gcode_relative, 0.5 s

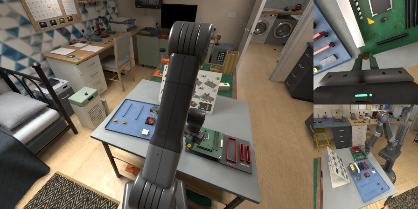R 366 -200 50, -1 0 -100, -62 -79 0, 20. Base. Camera -85 -3 744, 76 -2 -65, -3 -100 0

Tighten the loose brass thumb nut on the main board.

G91 G1 X0.0 Y0.0 Z0.0 A-0.2 B-0.1 C-56.0 S0.4
